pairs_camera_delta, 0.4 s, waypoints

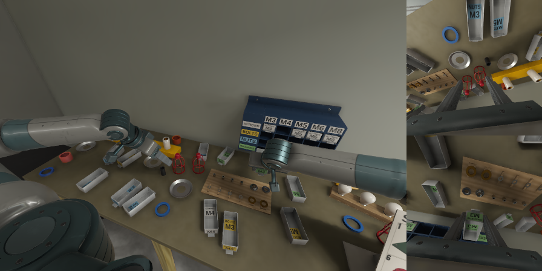R 248 142 685, 16 36 92, -96 -16 23, 51. L -170 96 665, 29 49 83, -82 -32 47, 68. Base. Head 38 34. Camera 629, 0 -83 -56

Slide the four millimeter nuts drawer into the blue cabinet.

R: position x=+0 y=+0 z=+0 grip=-11 | L: position x=-88 y=-1 z=+22 rotation rx=-0.2 ry=-40.4 rz=-27.4 | base forward=+0 left=+0 turn_left=+0.0
